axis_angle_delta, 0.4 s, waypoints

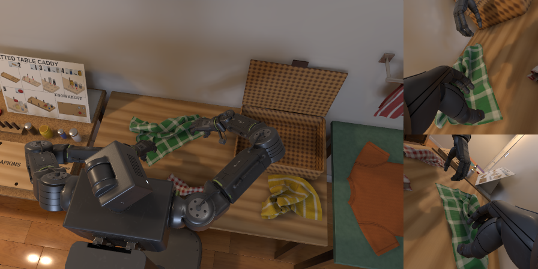R 500 -148 103, 2 17 -98, 9 98 17, 39, tips 12 14 104, 18 65 105, 3 65 105, -10 66 102, -23 67 92. L 382 53 81, 7 -4 -100, -86 51 -8, 40, tips 12 -13 105, 18 -66 105, 4 -66 105, -11 -66 103, -23 -68 92. Base. Camera -160 -248 1420, 45 6 -89, 14 -99 1

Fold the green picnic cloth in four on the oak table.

right position: 0.0 0.0 -0.1; gripper: 3.9; thumb: 0.0 0.0 0.0; index: 0.0 0.0 0.0; middle: 0.0 0.0 0.0; ring: 0.0 0.0 0.0; little: 0.0 0.0 0.0
left position: 1.6 -1.4 -6.5; rotation: 0.24 0.34 -0.91 10.8; gripper: 4.1; thumb: 0.0 0.0 0.0; index: 0.0 0.0 0.0; ring: 0.0 0.0 0.0; little: 0.0 0.0 0.0
